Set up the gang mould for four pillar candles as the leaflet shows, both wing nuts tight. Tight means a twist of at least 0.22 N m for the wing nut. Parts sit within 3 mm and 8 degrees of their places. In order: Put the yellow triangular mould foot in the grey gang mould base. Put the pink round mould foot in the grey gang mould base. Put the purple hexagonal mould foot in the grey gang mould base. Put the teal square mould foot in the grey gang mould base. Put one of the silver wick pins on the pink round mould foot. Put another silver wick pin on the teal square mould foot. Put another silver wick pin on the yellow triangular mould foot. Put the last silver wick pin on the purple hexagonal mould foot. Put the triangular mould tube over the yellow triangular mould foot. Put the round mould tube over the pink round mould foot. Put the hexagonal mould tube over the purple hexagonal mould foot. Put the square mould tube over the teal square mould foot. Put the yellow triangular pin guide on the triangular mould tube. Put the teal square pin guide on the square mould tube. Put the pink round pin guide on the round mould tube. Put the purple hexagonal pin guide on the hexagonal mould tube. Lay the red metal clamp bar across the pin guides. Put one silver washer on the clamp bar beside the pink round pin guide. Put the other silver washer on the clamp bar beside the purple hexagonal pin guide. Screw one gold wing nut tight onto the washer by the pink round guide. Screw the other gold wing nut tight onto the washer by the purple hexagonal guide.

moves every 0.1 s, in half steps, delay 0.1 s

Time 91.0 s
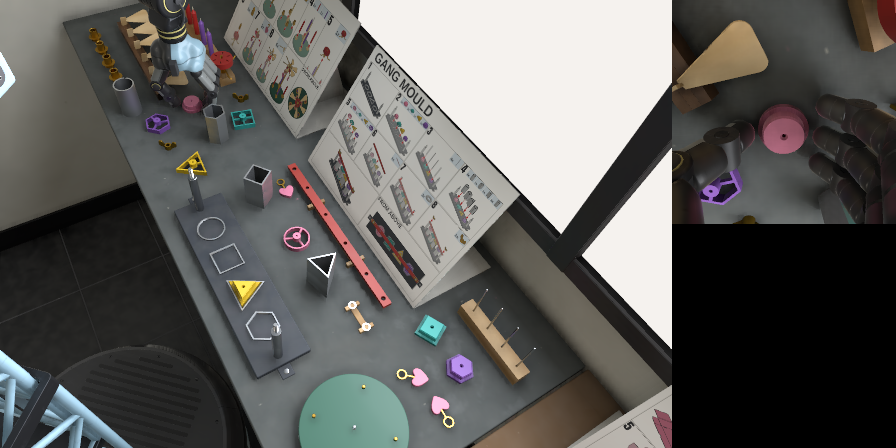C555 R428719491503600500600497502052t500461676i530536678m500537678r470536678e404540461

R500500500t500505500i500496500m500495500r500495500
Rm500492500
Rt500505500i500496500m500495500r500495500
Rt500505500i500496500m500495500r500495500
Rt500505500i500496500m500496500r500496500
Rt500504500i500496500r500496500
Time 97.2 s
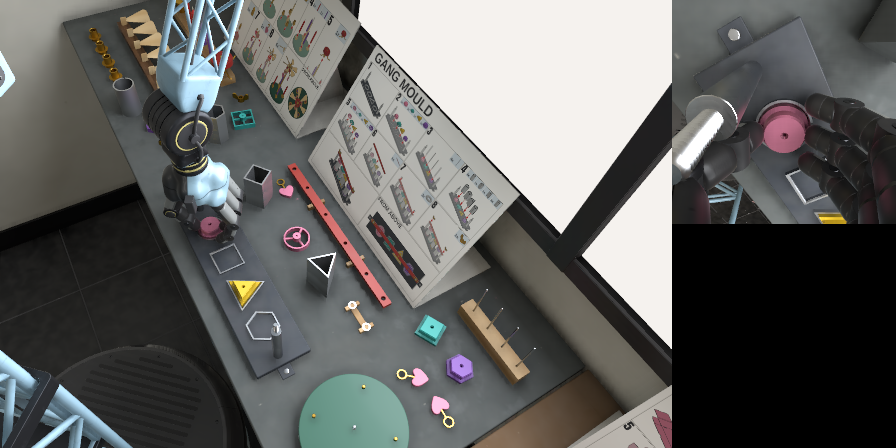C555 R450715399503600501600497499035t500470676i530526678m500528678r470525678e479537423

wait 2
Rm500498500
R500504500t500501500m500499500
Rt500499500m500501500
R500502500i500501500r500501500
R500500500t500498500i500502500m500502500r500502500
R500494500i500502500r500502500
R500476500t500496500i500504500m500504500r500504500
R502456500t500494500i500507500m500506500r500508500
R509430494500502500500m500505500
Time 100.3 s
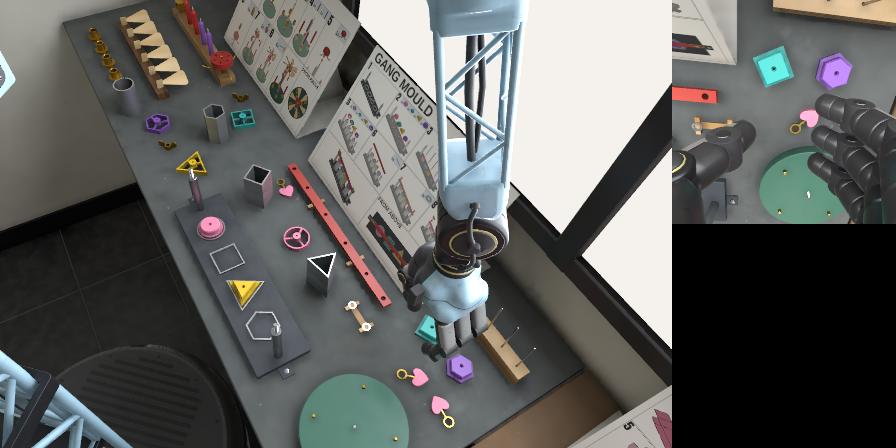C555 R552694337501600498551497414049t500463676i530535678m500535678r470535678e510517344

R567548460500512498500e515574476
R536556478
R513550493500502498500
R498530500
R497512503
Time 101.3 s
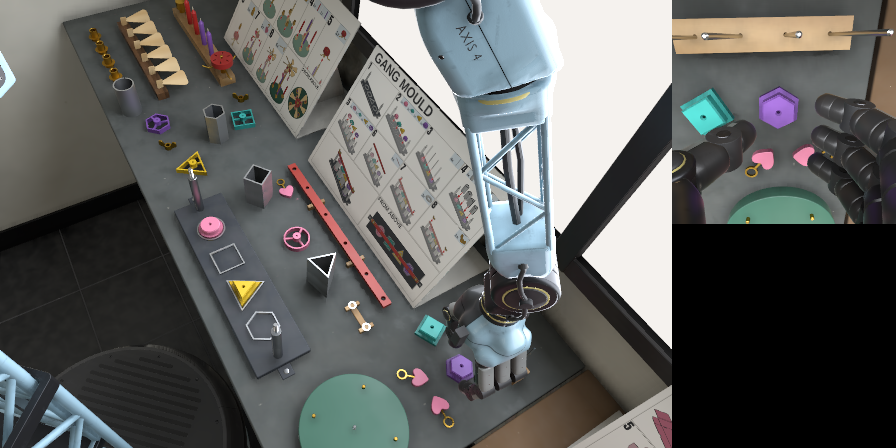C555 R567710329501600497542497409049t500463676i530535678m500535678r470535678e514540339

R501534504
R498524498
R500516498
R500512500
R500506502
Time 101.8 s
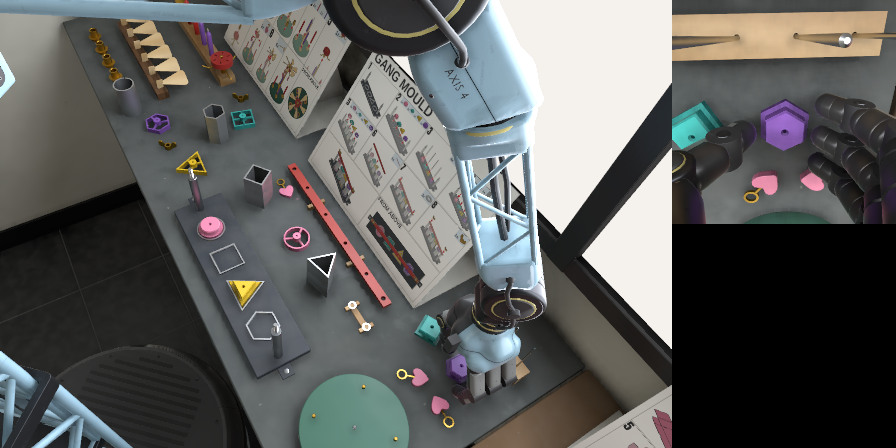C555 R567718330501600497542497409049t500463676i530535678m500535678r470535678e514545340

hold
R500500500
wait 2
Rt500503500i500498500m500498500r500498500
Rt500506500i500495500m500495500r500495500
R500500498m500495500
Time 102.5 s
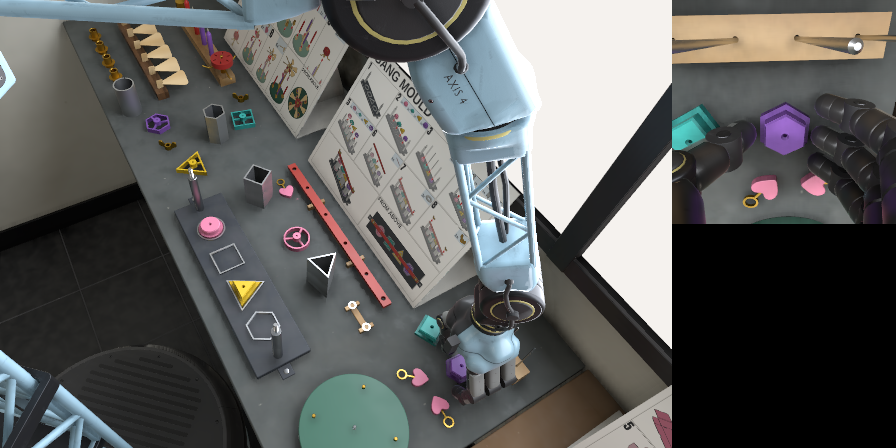C555 R567719330501600497542497409049t500463676i530535678m500535678r470535678e514546340

Rt500506500i500495500m500495500r500495500
Rt500505500i500495500m500495500r500495500
Rt500502499i500499500m500499500r500499500
Rt500505498i500499499m500498499r500499499
Rt500505498i500499499m500497499r500499499
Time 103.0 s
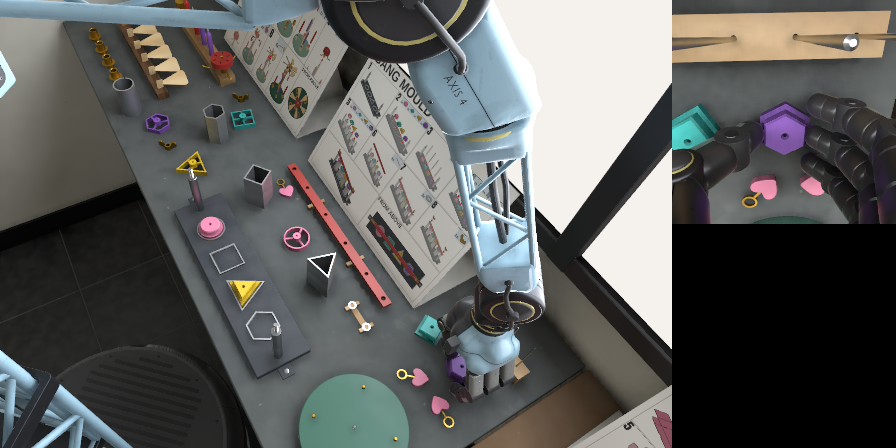C555 R567719329501600497542497409035t500471676i530528678m500529678r470528678e514546339

Rt500506499i500498500m500496499r500498500
R500496500t500505499i500498500m500495499r500498500
R500492500t500505499
R500484500t500506499i500498500m500493499r500498500
R498478500t500507498i500498499r500498499
R500474500t500507498i500497499m500491498r500497499
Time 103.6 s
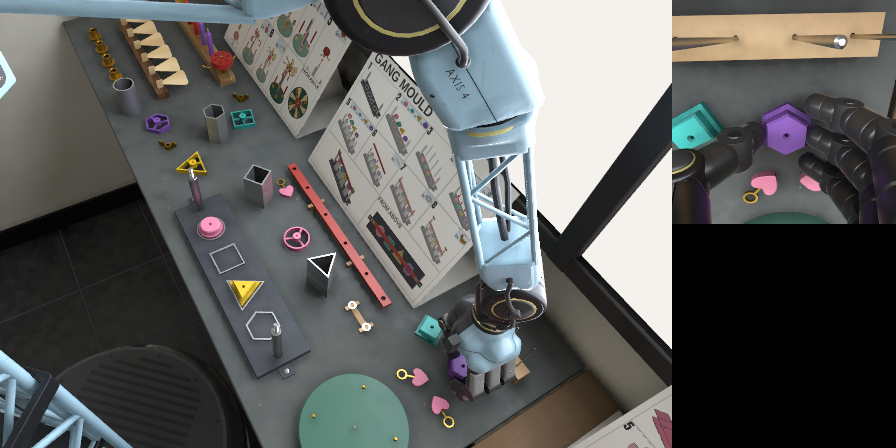C555 R567717329502600497542497409033t500473675i530525677m500530679r470525677e514545339

R500478500t500507498
R500486500t500506498
Rt500505499
Ri500500501m500493498r500500501
Rt500504499
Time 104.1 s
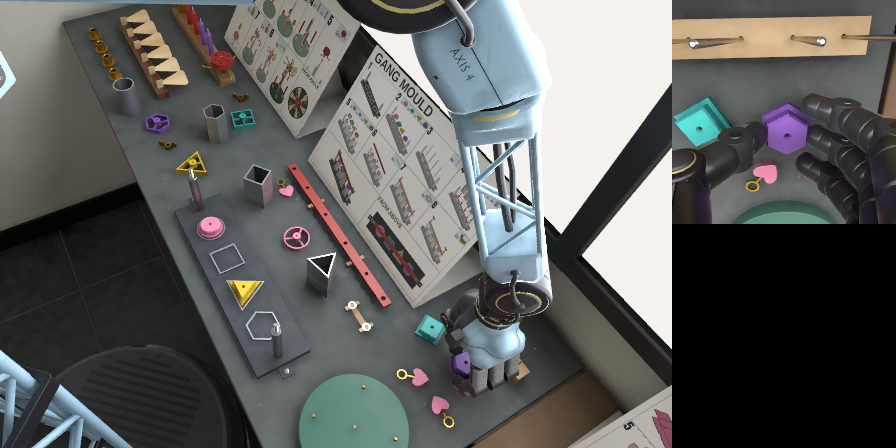C555 R567713329502600497542497409033t500474675i530523677m500530679r470523677e514540340

R500496500t500504499i500501500r500501500
R500476500t500502499i500501500m500494498r500501500
R498450500t500501500m500495499
R492420502500498500500i500502501r500502501
R479402505500492500500t500504499i500501500m500493498r500501500
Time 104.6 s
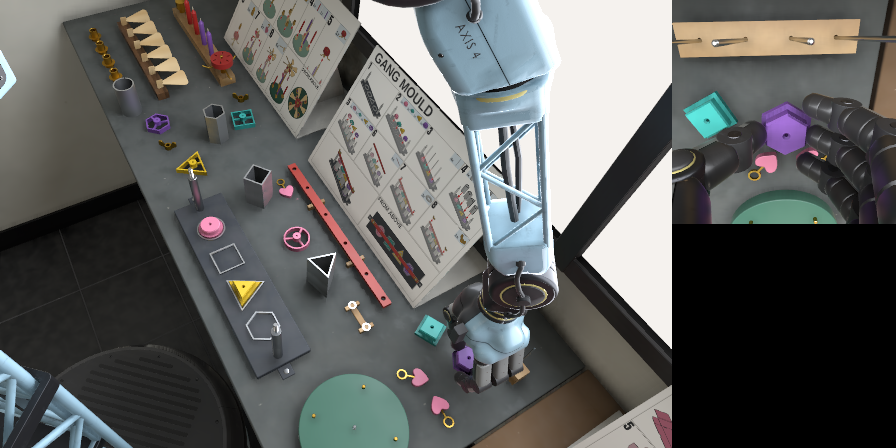C555 R567706330502600497542497410034t500472676i530524677m500529678r470524677e514536340

R447406510498478500500
R413424515498462500500
R390452521500448502500m500494499
R378472523500438502500t500505499i500499500m500493499r500499500
R374488522500432502500
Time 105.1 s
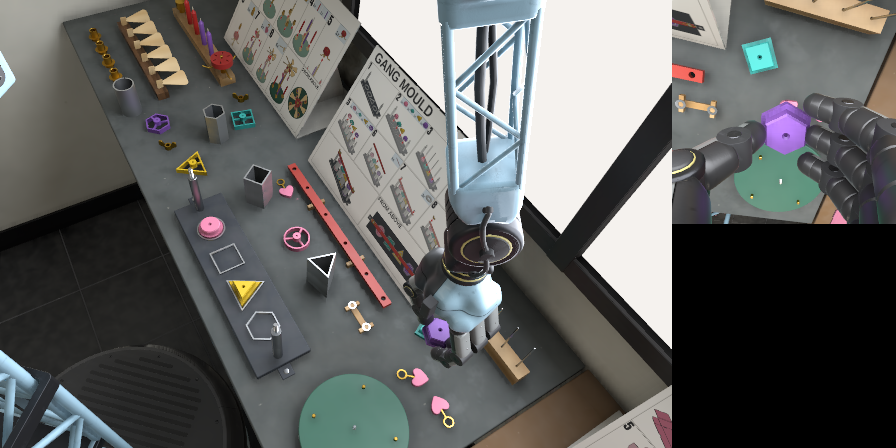C555 R547687333504600498568496427033t500472676i530525677m500529678r470525677e508509339

R374496524498428502500m500493498
R374500524498424502500m500494498
R375500526500422500500t500503499i500501500r500501500
R374500524500424500500m500495498
R374502524500428502500t500502500m500495499e497504558
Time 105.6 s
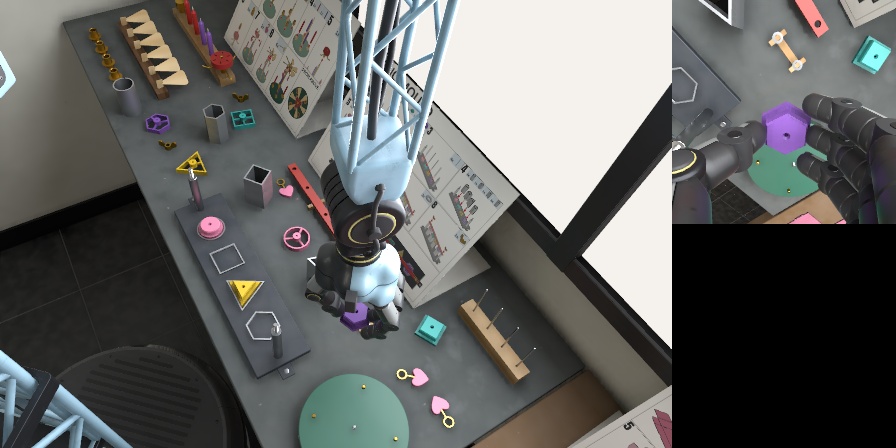C555 R511685340506600500600494494033t500472676i530524677m500529678r470524677e505501344

R376508524500434502500e498518580
R378518523500438502500t500504499m500494499e499540597
R392542520500448502500e505572597
R412566518500460500500m500495499e510600590
R447582510498478500500t500503499
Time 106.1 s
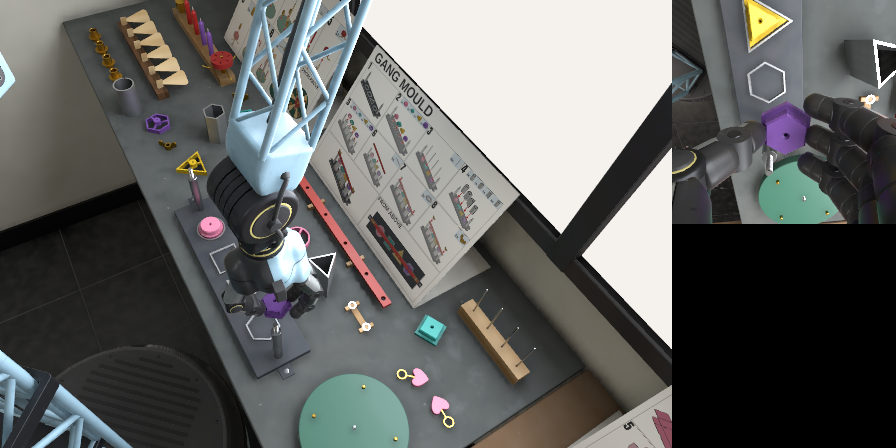C555 R483692346504600504591495542034t500472676i530525677m500529678r470525677e505509363

R478582503498492500500
R496568501
R498550500
R500526500
hold
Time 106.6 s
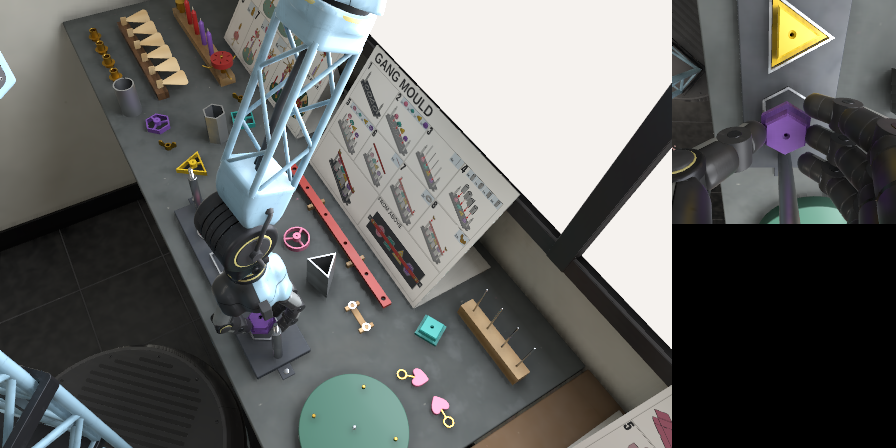C555 R479709346504600503588495548034t500472676i530525677m500529678r470525677e508532372

R500498500
hold
hold
hold
R501512504499500504500
R503522505
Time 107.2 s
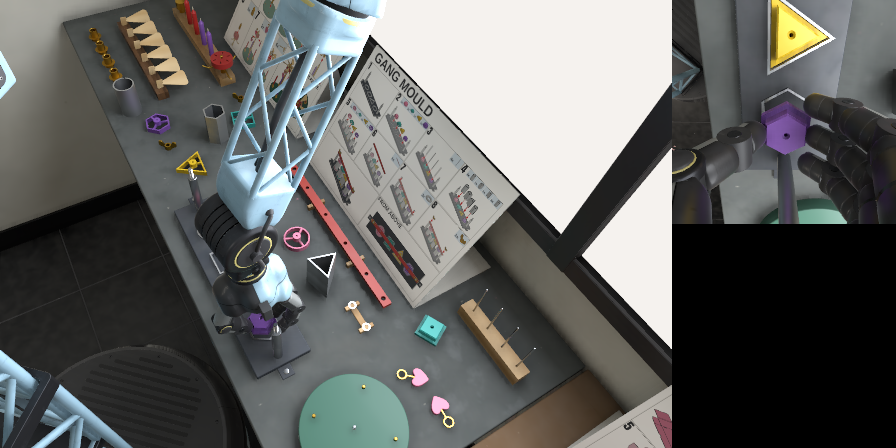C555 R479709346504600503588495548034t500472676i530525677m500529678r470525677e508533372

R503520505499498504500
R500512502
R500508500
R500508498
R500508500
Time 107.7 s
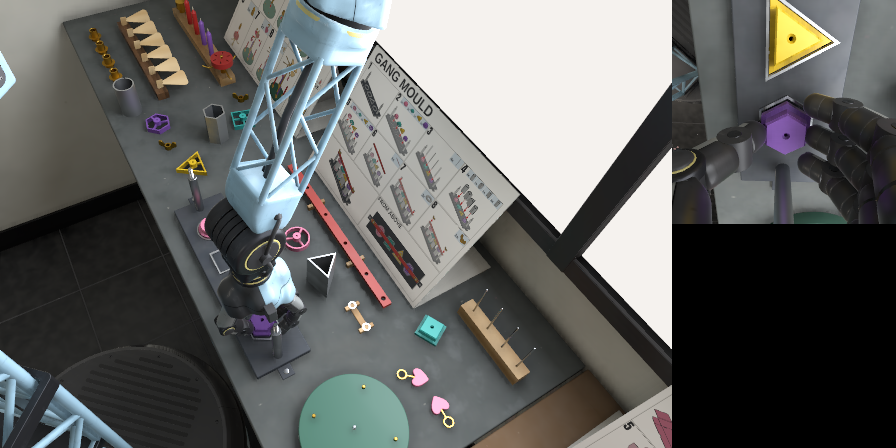C555 R479714347501600502587498549034t500472676i530525677m500529678r470525677e509536372

R500508500
R500506500
R500504500
R500502500
hold
hold
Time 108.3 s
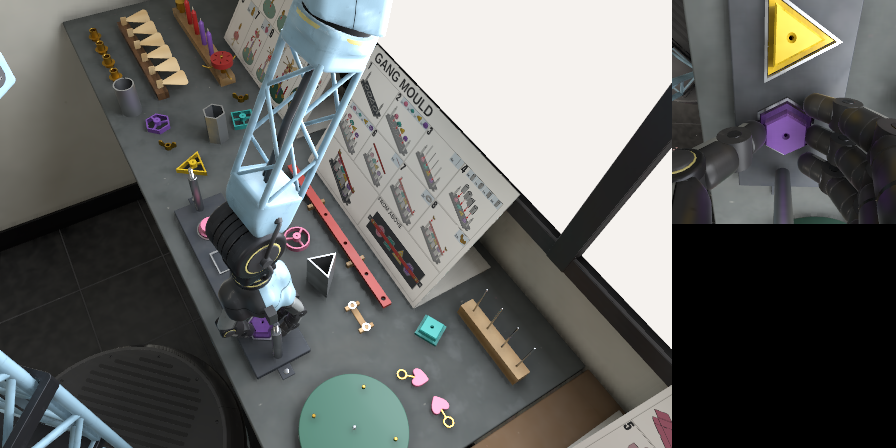C555 R479715347501600502587498549034t500472676i530525677m500529678r470525677e509538372

R500504500t500502499m500497499
Rt500500501m500499500
Rt500499500i500501500m500501500r500501500
Rt500499500
R500500500t500499500i500502500m500502500r500502500
R500494500t500498500i500502500m500502501r500502500
R500480500t500494500i500505500m500506501r500505500
R502462500500502500500t500492499i500507500m500506500r500507500
R518444500500512500500t500494500i500506501m500504500r500506501
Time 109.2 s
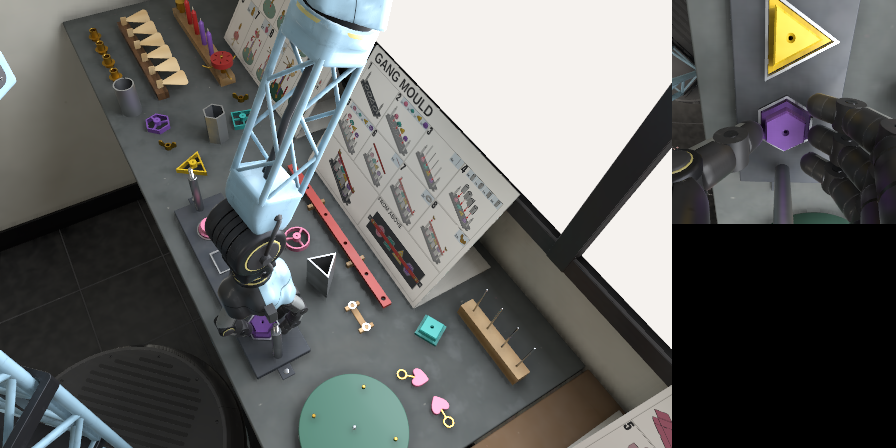C555 R479713347501600502587498549042t500468676i530529677m500533679r470529677e509536372

R541434499500526500500m500500499
R569446499500552500500t500499500
R590464498500576500500i500501500m500499500r500501500
R594478499500586500500
R586484501500588500500
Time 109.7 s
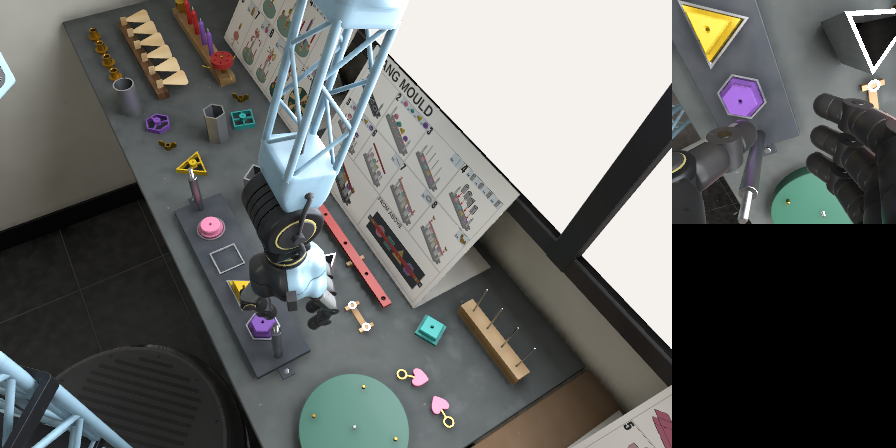C555 R495700347502600501600498506048t500463676i530534678m500534678r470534678e509518358

R578488501500588500500
R574488500502588498500
R572490500502588498500
R572490500500588500500
R572490502500588500500
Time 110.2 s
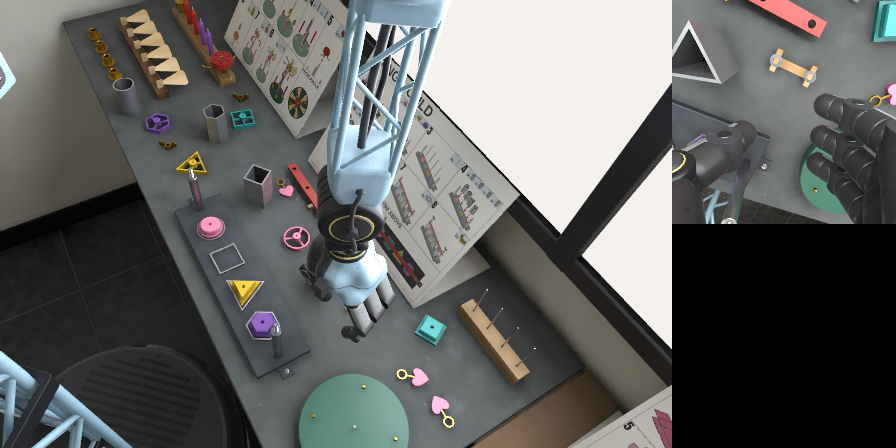C555 R515697347502600499573498431048t500463676i530534678m500534678r470534678e509512348

R572490502500586500500
R574490500500586500500
R576490499500586500500
R580490502498588498500
R587492503498586500500e493526571
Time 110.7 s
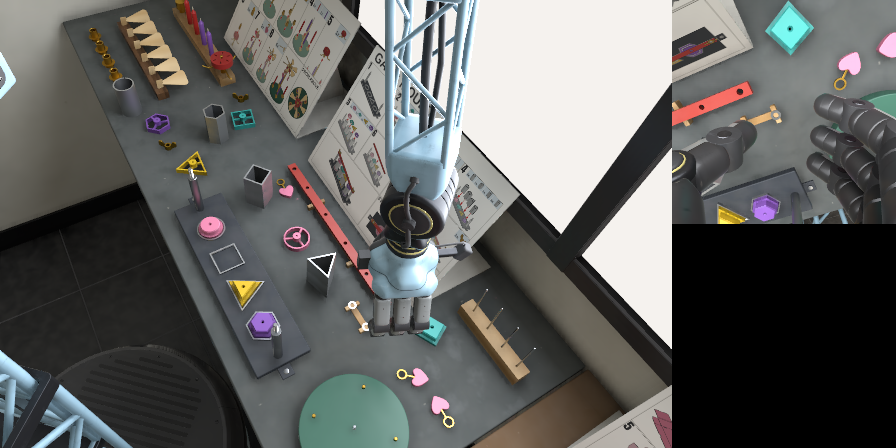C555 R535695347500600498500498400048t500463676i530534678m500534678r470534678e508512355

R589494503500576500500e494534565
R584498500500564500500e496544556
R562512501500542498500e500546537
R535522500498520498500e504540516
R514518499e503524505
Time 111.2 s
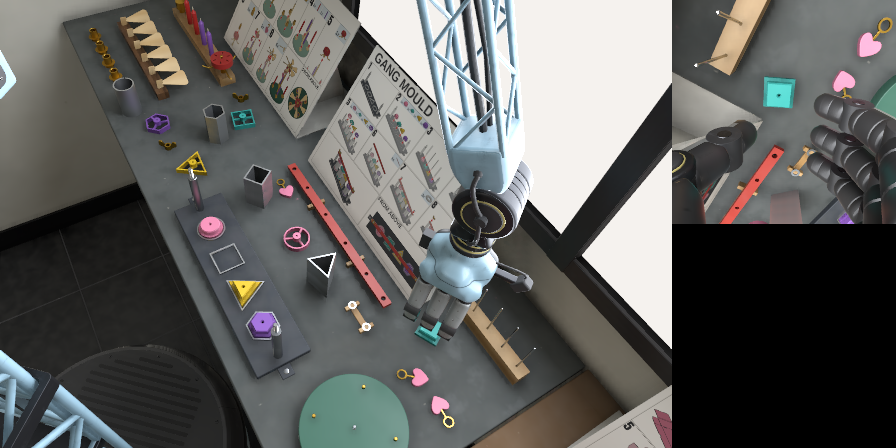C555 R555695347498600498446497416048t500463676i530534678m500534678r470534678e507522370

Re502504498
R500500500
hold
R500504500
R498524502502502498500
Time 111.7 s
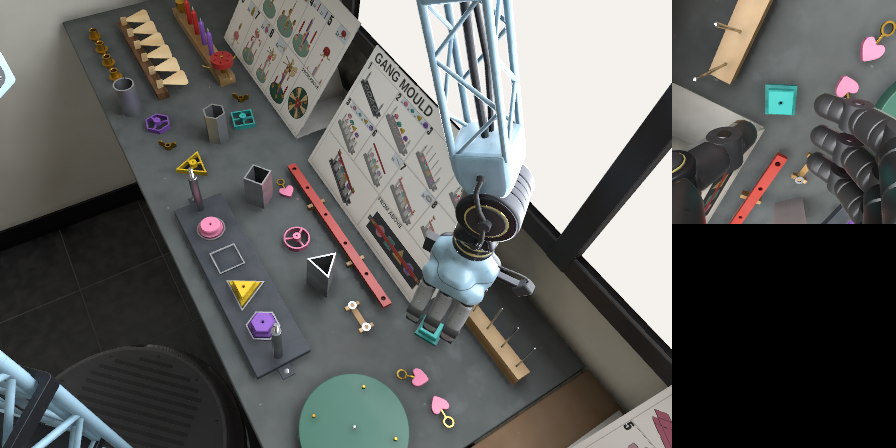C555 R556697347498600497445496417048t500463676i530534678m500534678r470534678e508525371

R498550502
R498572500
R500580502
R498566502
R498544500
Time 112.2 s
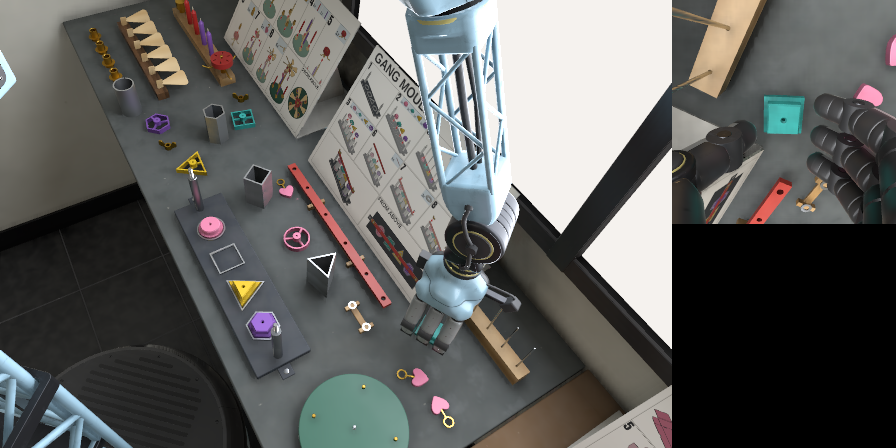C555 R556714348498600498444497417048t500463676i530534678m500534678r470534678e510541369

R500526498
R500518498
R500512500
R500506502
hold
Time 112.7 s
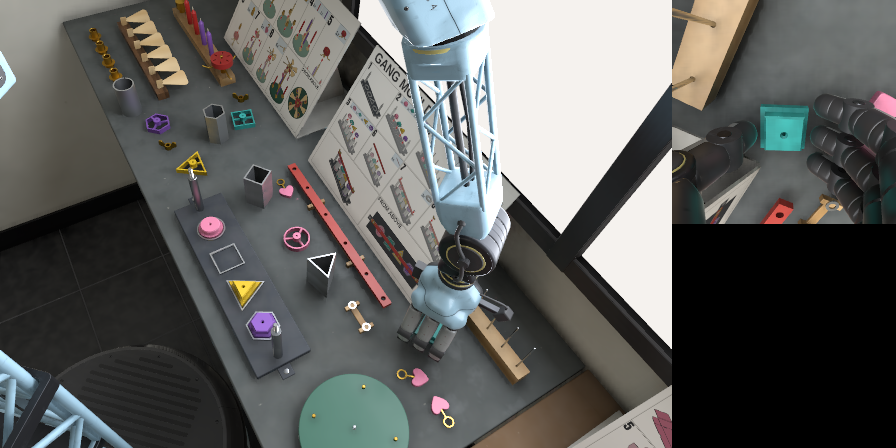C555 R556719348499600498444497417048t500463676i530534678m500534678r470534678e510545368

R500500500
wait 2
Rt500502500i500498500m500498500r500498500
Rt500505500i500495500m500495500r500495500
Rm500495500
R500500498t500505500i500495500m500495500r500495500
Rt500505500i500495500m500495500r500495500
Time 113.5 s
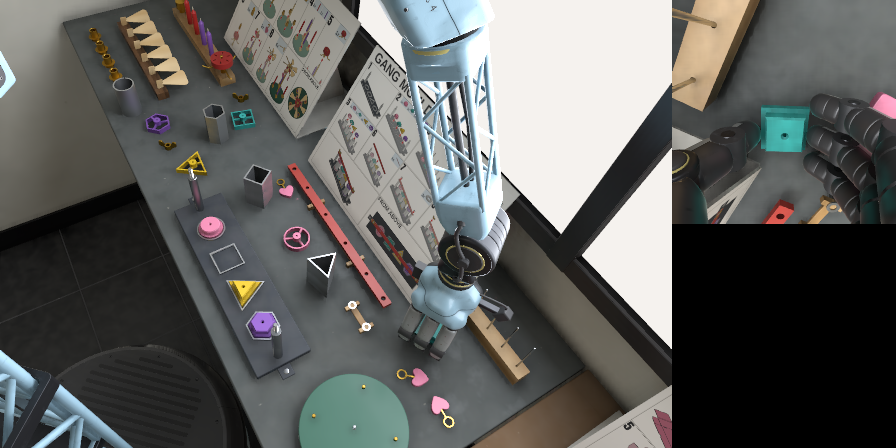C555 R556719348499600498444497417040t500467676i530530678m500530678r470530678e510545368

Rt500505500i500495500m500495500r500495500
Rt500503500i500499500m500498500r500499500
Rt500505498i500499499m500497499r500499499
R500498500
R500496500t500506499i500498500m500495499r500498500
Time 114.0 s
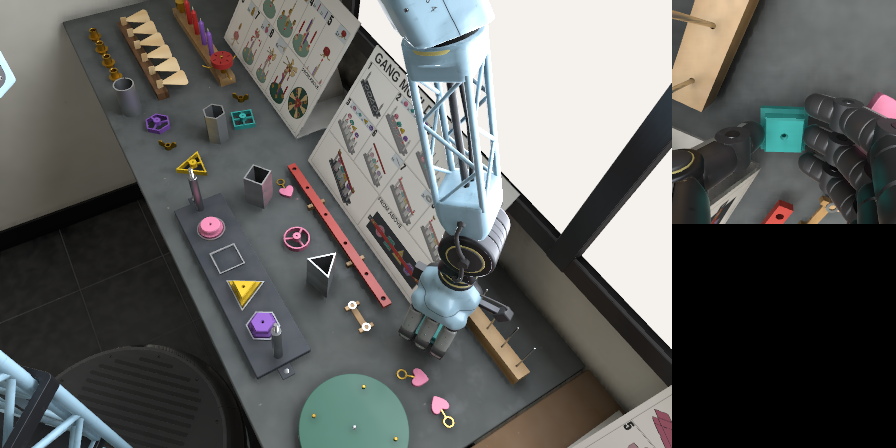C555 R556719348499600498444497417033t500471676i530525677m500527678r470525678e510545368

R500492500i500498500r500498500
R500484500t500505499i500498500r500498500
R500478500t500505498i500498499m500493498r500498499
R498476500t500506498i500497500m500492498r500497500
R498478500t500507498m500491498
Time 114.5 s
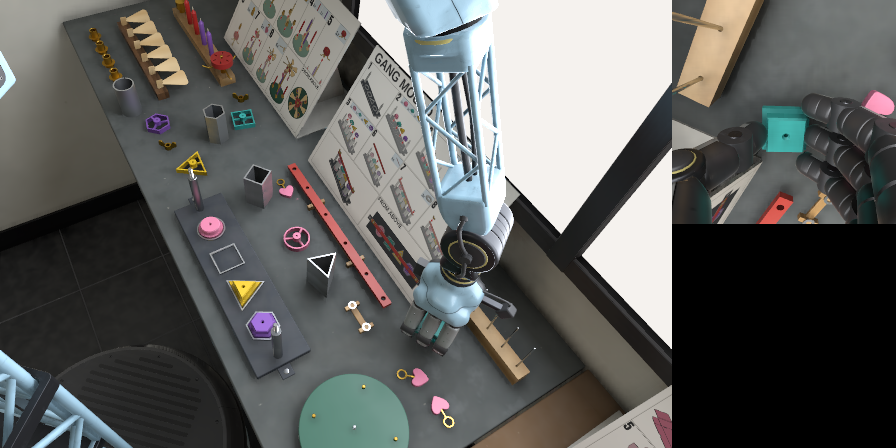C555 R556715348499600498444498417031t500473675i530523677m500528679r470523677e510542368

R500484500
R500494500t500505499m500492498
Rt500503499i500501500m500493498r500501500
Rt500502499m500494498
R500496500t500501500i500502500r500502500
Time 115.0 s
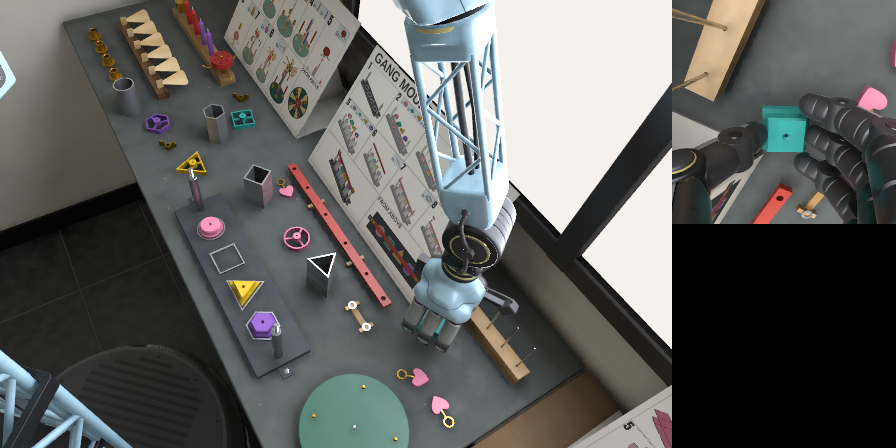C555 R556713348499600498444498417031t500474675i530521677m500528679r470521677e510539369

R500476500m500495499
R496452501500498500500m500494499
R479428507500490500500t500504499
R454418514500478500500t500505499i500499500m500494498r500499500
R422432528498456500500
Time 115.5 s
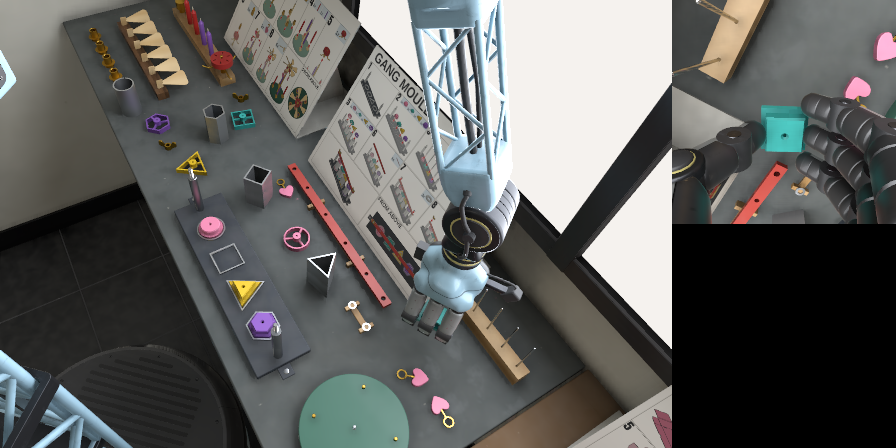C555 R553702349500600498449498414032t500472676i530523677m500527679r470523677e509530369

R398458537498434502500t500504499
R386480542498420502500t500503499i500501500m500495499r500501500
R390490539498412502500t500502499
R393496536498410502500
R400498537498410500500
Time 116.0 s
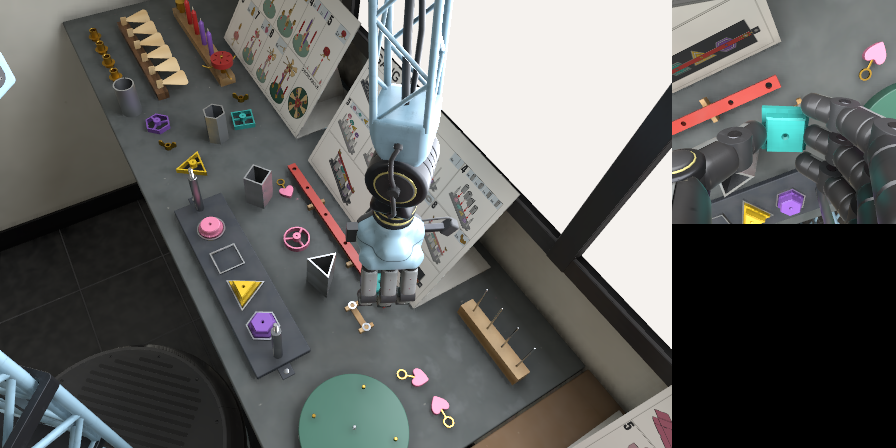C555 R524693359502600496521496402032t500472676i530523677m500527679r470523677e505509364

R403500534500412500500t500504499i500499500m500494498r500499500
R405500534500412502500t500506499m500493498
R405500534500412502500i500498500r500498500
R406500536500412500500
R403502534500412500500t500504499i500499500m500494499
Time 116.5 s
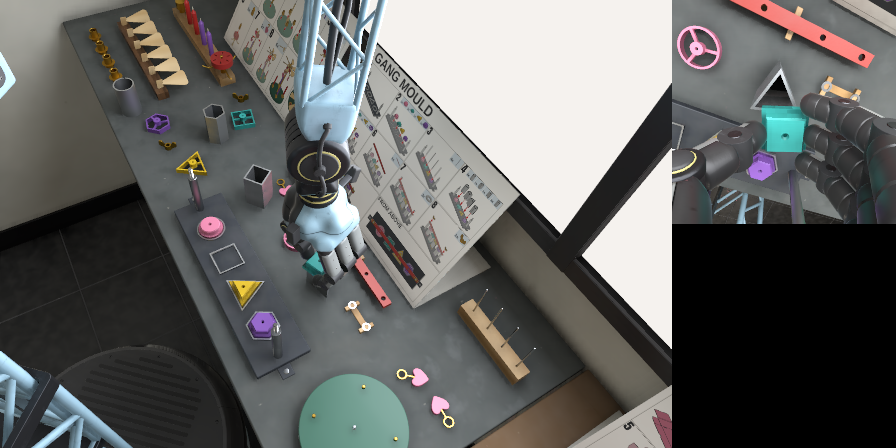C555 R501693367504600499582496443031t500473676i530522677m500527678r470522677e504508368

R399502535500412500500t500503499i500501500m500495499r500501500
R397502535500414500500t500502499i500502500r500502500e463518607
R394504538500416500500t500501500m500495499e450524624
R392512541500424500500e443540628
R396524538498434500500e444554615
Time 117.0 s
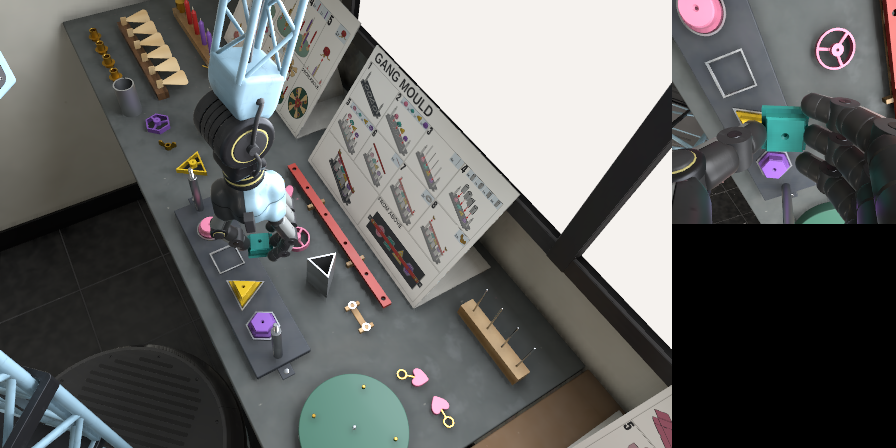C555 R471694378504600503597495525032t500472676i530523677m500527679r470523677e493514399

R420546526498452500500e462570586
R451564517500472500500e480584556
R479564509500488500500m500496499e494576528
R492550502500496500500
R498528500
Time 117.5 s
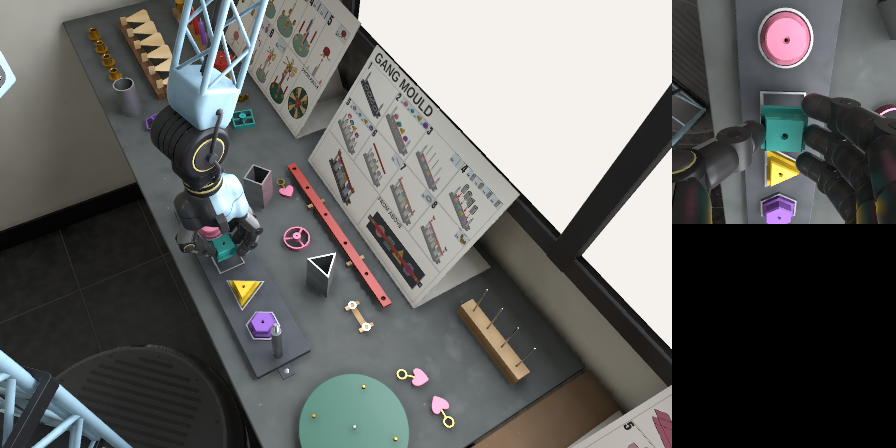C555 R460707382504600503587495548032t500472676i530523677m500527679r470523677e487530413

R500510498
hold
Rm500497499r500501500
R500500500i500501500
R502510502500500502500
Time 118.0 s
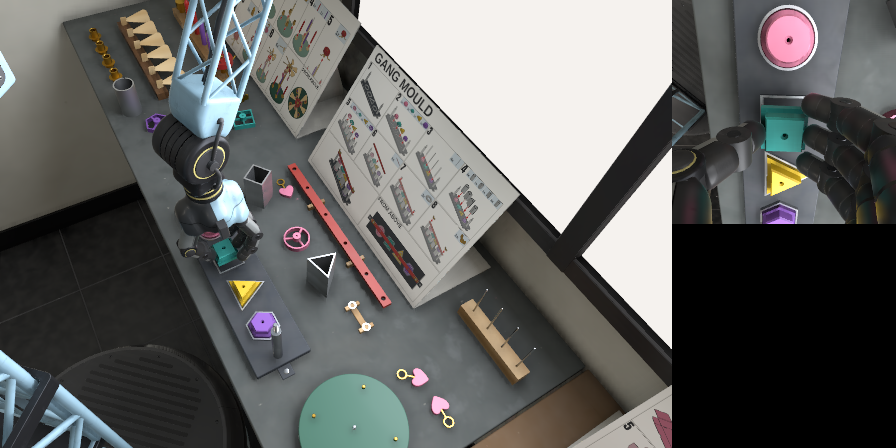C555 R459709382504600503587495548032t500472676i530523677m500527679r470524677e488534413

R502520502499500504500m500496499
R502520500497498505500t500503499i500499500m500495499r500499500
R502512500t500504499
R500508500
R500508498
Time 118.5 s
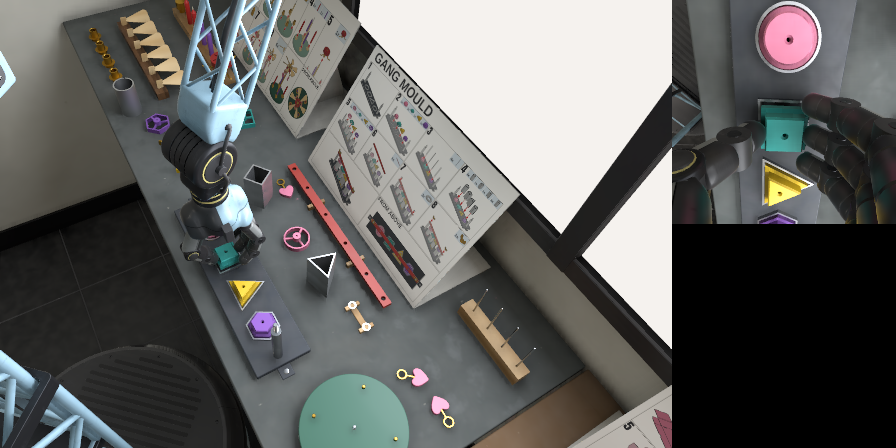C555 R460713382501600502587498549032t500472676i530523677m500527679r470523677e489536412

R500508498t500503499m500496499
R500508500t500502499i500501500
R500506502r500501500
R500506500
Rt500503499
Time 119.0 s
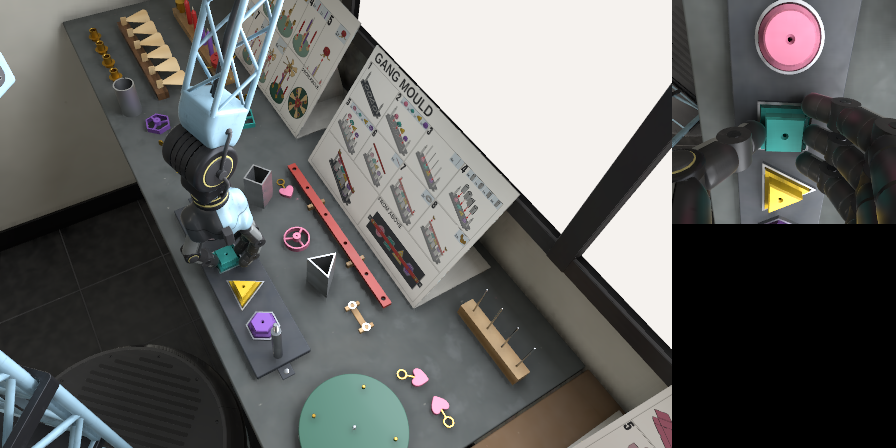C555 R460715382501600502587498549032t500472676i530524677m500527679r470523677e489538412

Rt500505499i500499500m500495499r500499500
Rt500507498i500498500m500494498r500498500
Rm500493498
Rt500505499m500495499
R500502500t500502500i500501500m500498500
Rt500499500m500500501r500501500
R500504500t500499500i500502500m500501500r500502500
Rt500498500i500502500r500503500
Ri500502500m500502500r500503500
Rt500497500i500503500m500504500r500503500
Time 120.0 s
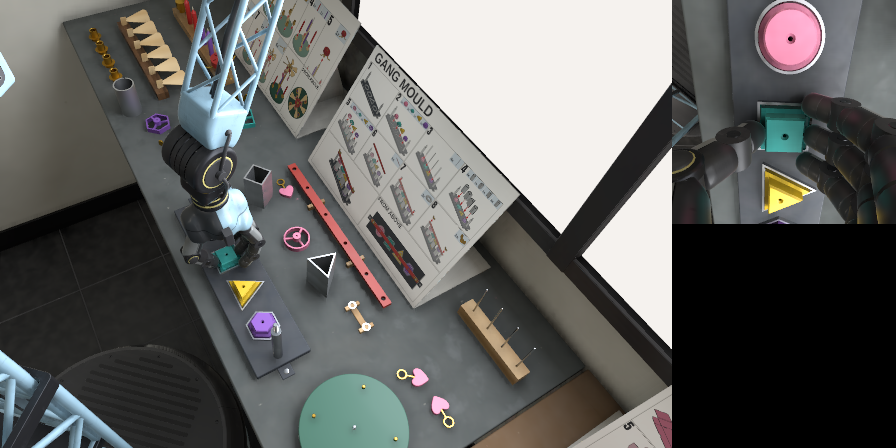C555 R460715382501600502587498549033t500471676i530524677m500527678r470524677e489539412

Rt500493499i500507500m500508500r500507500
Rt500492499i500507500m500509500r500508500
Rt500495500i500506500m500505500r500509501
Rt500499500m500501500r500507501
Rm500498500r500502500
